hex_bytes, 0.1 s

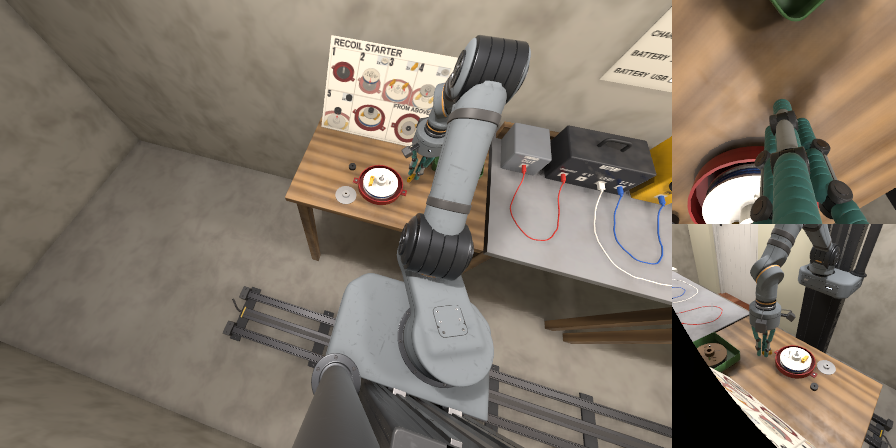R 279 724 541, 0 100 0, 96 0 -28, 15. Base. Camera 1562, 0 90 43, 100 0 0

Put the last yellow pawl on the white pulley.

7EB7D5743806818755E77800800800
